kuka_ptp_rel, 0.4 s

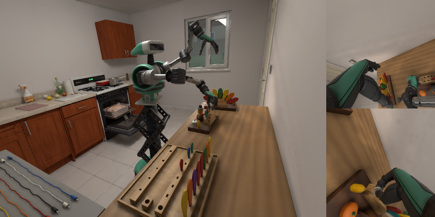R joints 96 25 -110 96 51 -93 75, 519 -140 985, -10 -50 -86, 98 -18 -1, 0, tips 16 37 124, 23 53 125, 8 51 125, -10 43 56, -22 41 51. L joints 114 3 -57 67 62 -111 54, 491 -40 1394, 0 0 -100, -100 0 0, 96, tips 15 12 123, 21 -106 124, 4 -106 125, -13 -107 122, -28 -104 102. Torso joints 335. Base. Camera 452 -1299 1402, -25 91 -33, 97 24 -8

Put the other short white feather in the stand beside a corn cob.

R: PTP_REL {A1 -0.16, A2 0.55, A3 -0.21, A4 0.53, A5 -0.33, A6 0.17, A7 0.22}
R: GRIP(0.0)
L: PTP_REL {A1 0.04, A2 -0.13, A3 -0.04, A4 -0.17, A5 -0.03, A6 0.04, A7 -0.03}
